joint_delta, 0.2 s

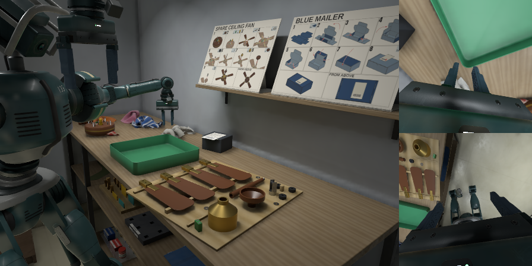R joints 150 20 -119 82 -36 97 -129, 404 -99 424, 0 0 -100, 0 -100 0, 110. L joints 105 123 -91 83 80 -100 72, 114 712 130, 1 1 -100, -92 -39 -1, 32. Torso joints 352. Base. Camera 847 -564 477, -38 88 -26, 92 40 1

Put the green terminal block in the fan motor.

L498506484631526499575506 B500500500
